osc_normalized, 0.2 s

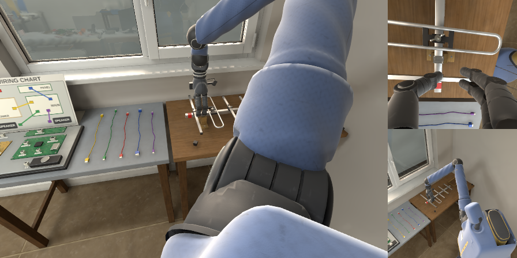R 420 -791 122, -4 6 -100, -63 78 7, 37, tips 0 -33 178, 15 26 178, -15 26 178. Base. Head -63 40. Camera 91 -85 653, 35 -68 -64, -89 -45 0

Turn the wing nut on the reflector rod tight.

[0.030, 0.097, 0.001, -0.006, 0.010, -0.024, 0.59, 0.000, 0.010, -0.006, 0.000, 0.000, 0.000, 0.000, 0.000, 0.000, 0.000, 0.000, 0.000, 0.000, 0.000]
